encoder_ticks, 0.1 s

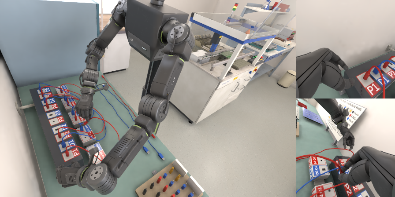R joints 31 15 -65 97 22 -43 27, 449 123 159, 8 31 -95, 68 68 28, 0, tips 12 30 104, 14 47 105, 6 37 56, -8 35 50, -18 34 45. L joints 37 23 0 37 79 -71 -32, 591 274 131, -16 -73 -67, -98 21 1, 13, tips 13 -21 104, 13 -58 106, 6 -37 62, -8 -33 56, -18 -32 50. Torso joints 933. Base. Camera 611 612 743, -56 -53 -64, -77 61 18
2404,2221,1303,3148,2296,1555,2352,0,12,30,104,14,47,105,6,37,56,-8,35,50,-18,34,45,2470,2311,2047,2465,2943,1242,1682,13,13,-21,104,13,-58,106,6,-37,62,-8,-33,56,-18,-32,50,933,0,0,2048

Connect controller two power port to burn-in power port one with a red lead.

2382,2200,1352,3125,2335,1541,2418,1,13,34,103,14,42,104,6,37,56,-8,35,50,-17,34,45,2470,2311,2047,2465,2943,1242,1682,14,13,-21,104,13,-57,106,6,-37,62,-8,-33,56,-18,-32,50,933,0,0,2048
